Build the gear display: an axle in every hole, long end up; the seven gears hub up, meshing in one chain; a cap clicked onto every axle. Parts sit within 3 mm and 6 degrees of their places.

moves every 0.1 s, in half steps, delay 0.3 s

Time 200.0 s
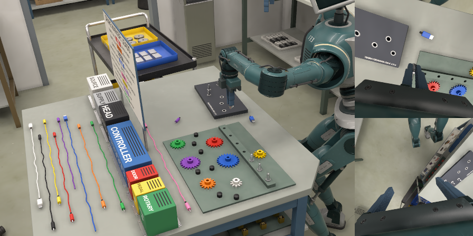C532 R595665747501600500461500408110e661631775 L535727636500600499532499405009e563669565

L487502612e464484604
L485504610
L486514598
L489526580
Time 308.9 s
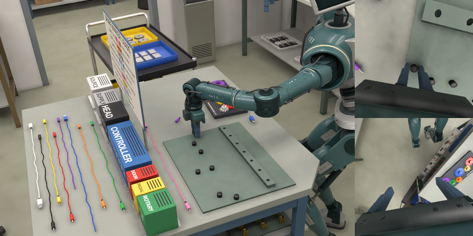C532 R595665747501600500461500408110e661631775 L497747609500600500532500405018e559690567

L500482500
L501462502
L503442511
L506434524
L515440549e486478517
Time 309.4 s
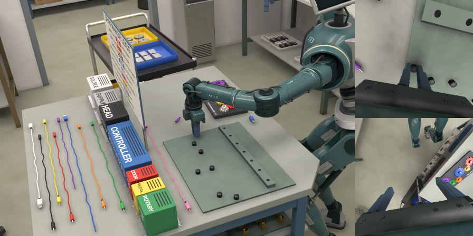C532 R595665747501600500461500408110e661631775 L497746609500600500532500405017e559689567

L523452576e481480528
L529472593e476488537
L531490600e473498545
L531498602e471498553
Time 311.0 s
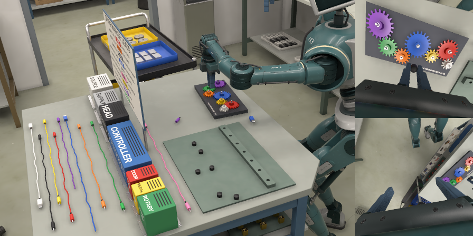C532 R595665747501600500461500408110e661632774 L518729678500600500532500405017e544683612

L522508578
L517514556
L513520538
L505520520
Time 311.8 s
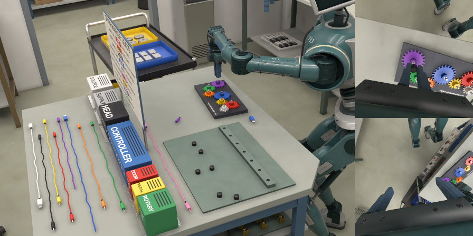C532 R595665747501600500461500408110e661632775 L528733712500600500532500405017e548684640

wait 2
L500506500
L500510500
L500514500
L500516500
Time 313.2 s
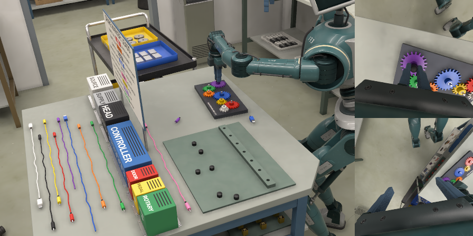C532 R595665747501600500461500408110e661632775 L528739712500600500532500405017e548687640

L500518500
L500524500
hold
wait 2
L500512500
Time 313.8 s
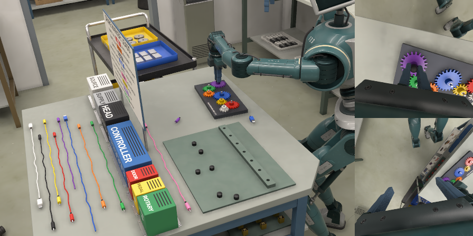C532 R595665747501600500461500408110e661631775 L528739712499600501532501405017e548687640

L500506500
L500498500
L500494500
L500492500
hold
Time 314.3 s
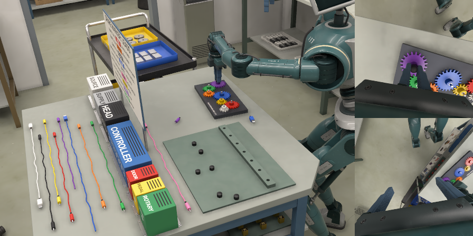C532 R595666747501600500461500408110e661632775 L528739712500600500532500405017e548687640

hold
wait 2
L500504500
L500506500500500500510
hold
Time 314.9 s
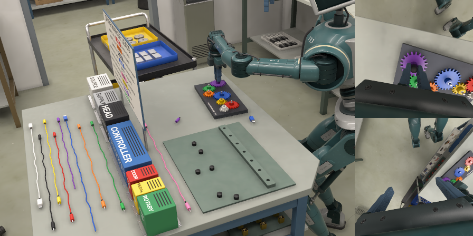C532 R595665747501600500461500408110e661632775 L528738712500600500532500405017e548687640

hold
hold
hold
hold
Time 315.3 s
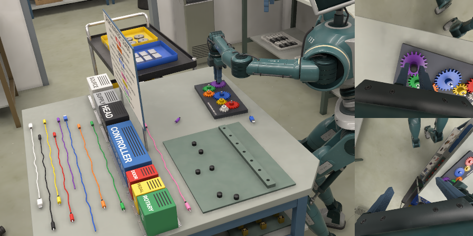C532 R595665747501600500461500408110e661632775 L528739712500600500532500405027e548687640

L500482500500500500505
L499466494
L493462471
L483468444
L476480420e482486423
L475490407
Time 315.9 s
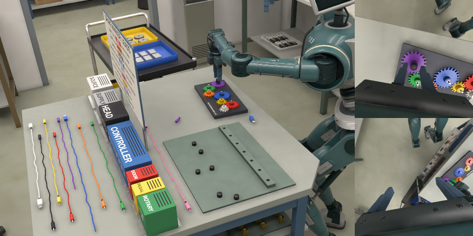C532 R595665747501600500461500408110e661632775 L528735712500600500532500405032e548686640

L473496401
L471500398
L470502396
L470500396
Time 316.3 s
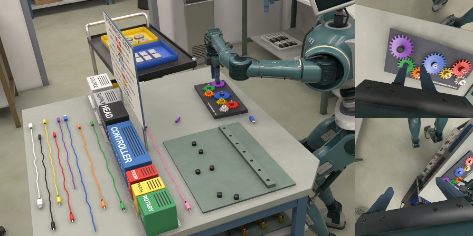C532 R595666747501600500461500408110e661632775 L523731696500600500532501405032e544683624

L471500398e510498416
Re500498502 L471502398e516496419
L470502396e519498424
L470500396e524502428
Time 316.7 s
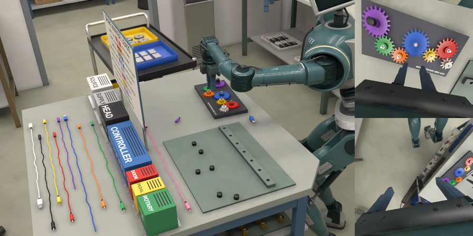C532 R595665747501600500461500408110e661632775 L517730673500600501532501405032e544685604

L470498396e524500434
L472500396e528502437
L469500398e528500443
L469502398e529500447
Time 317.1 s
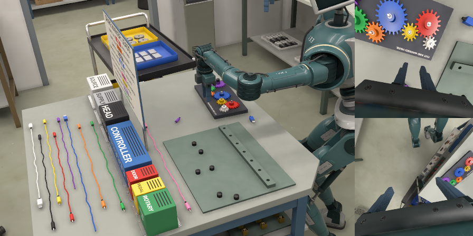C532 R594666747501600500461500408110e661631775 L511730651500600501532501405032e548684587

L470500396
L470500396
L472502396
L471506400
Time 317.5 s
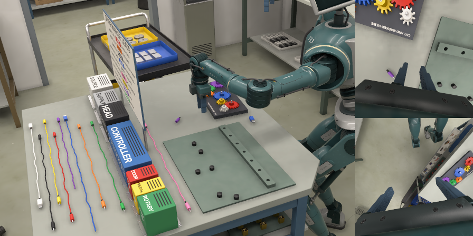C532 R595665747501600500461500408110e661632775 L504731628500600501532500405032e555685574

L474512411
L479522427
L486530449
L491532471
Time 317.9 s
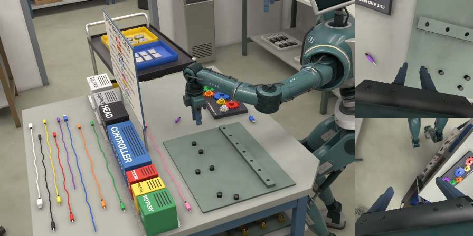C532 R595665747501600500461500408110e661632775 L498731606500600501532500405032e560685565

L495526486
L499516496
L500506500
hold
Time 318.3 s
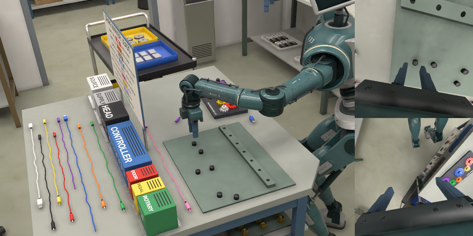C532 R595665747501600500461500408110e661632775 L495737594500600500532500405032e563687563

hold
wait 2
L500514500
L500526500
L500532498
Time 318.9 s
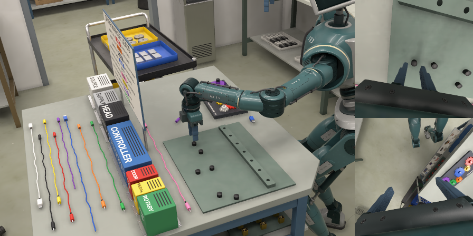C532 R595665747501600500461500408110e661631775 L495739594500600500532500405032e563688563

L500528500
L500522500e502500499
L500514500e500498500
Le502500499
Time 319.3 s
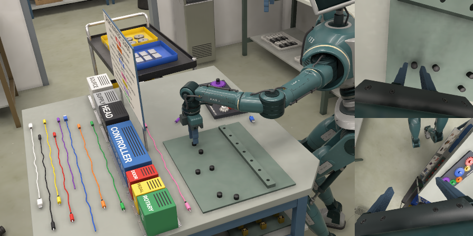C532 R595665747501600500461500408110e661631775 L495743593500600500532500405032e563689563

hold
L500500500
L500500500500500500468
hold
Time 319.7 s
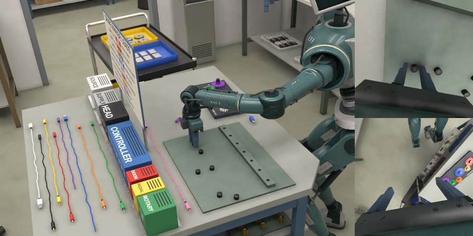C532 R595665747501600500461500408110e661631775 L495747593500600500532500405032e563689563

hold
hold
hold
hold
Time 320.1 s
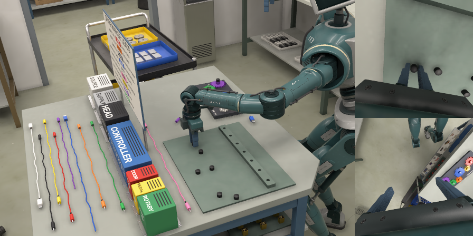C532 R595665747501600500461500408110e661631775 L495747593500600500532500405018e563689563

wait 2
L500482500
L501460502
L503442513
L506434526
L509440554
